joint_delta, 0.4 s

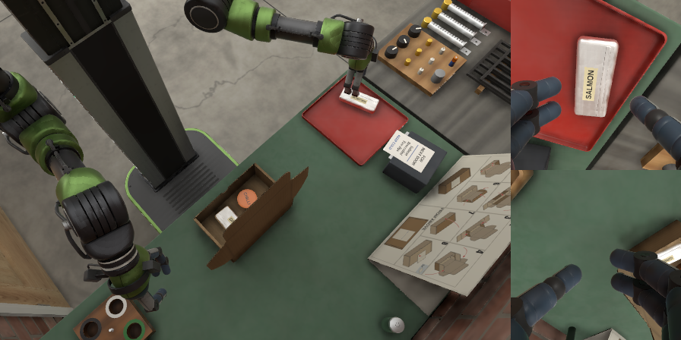R joints 0 -5 121 -19 -74 -144, 501 -242 248, 14 7 -99, -82 57 -7, 24, tips 0 -21 145, 12 20 146, -12 20 146. L joints 31 1 89 -38 -76 -95, 418 497 93, 13 4 -99, -32 95 0, 59, tips 0 38 146, 12 -37 147, -12 -37 146. Torso joints 836. Base. Camera 702 -137 989, -30 24 -92, 69 72 -4

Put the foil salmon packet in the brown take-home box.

R500501499500500500501t500500500i500499500m500500500 L497529409489552534504t500502500i500498500m500498500
